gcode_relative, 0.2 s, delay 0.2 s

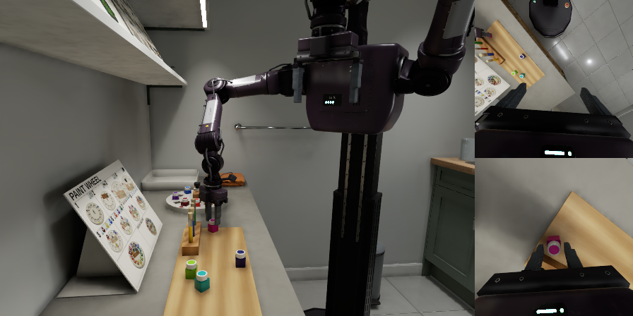R 362 -365 54, 0 0 -100, 14 99 0, 40. L 491 82 486, 0 0 -100, 0 100 0, 110. Base. Camera 1091 334 470, -77 -62 -18, -63 78 1

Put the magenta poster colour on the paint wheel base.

T1 G91 G1 X-0.2 Y-0.5 Z-0.2 A0.0 B0.0 C0.0 S0.2
